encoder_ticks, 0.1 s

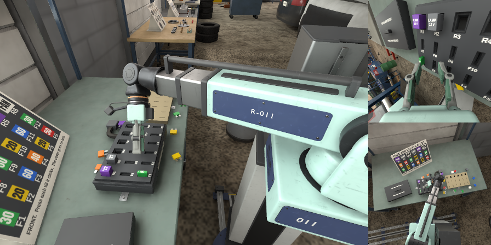R joints 106 85 57 56 32 -106 -31, 25 -504 108, 59 20 -79, -75 -25 -62, 39. Torso joints 709. Base. Camera 379 -245 537, -75 -23 -62, -30 96 0
3255,3013,57,56,2412,840,1692,39,709,0,0,2048

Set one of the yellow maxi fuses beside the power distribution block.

3267,3025,45,43,2326,842,1262,39,709,0,0,2048
